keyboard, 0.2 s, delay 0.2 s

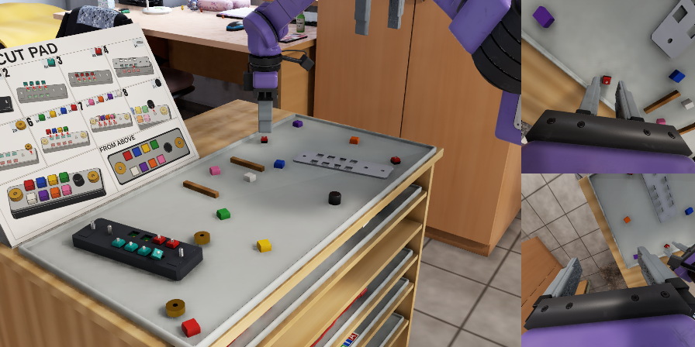R 247 221 1182, 0 100 0, -77 0 -63, 94. L 8 419 1123, 0 100 0, -2 0 -100, 28. Base. Camera 469, 0 43 90, 100 1 0

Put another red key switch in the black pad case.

L> f10
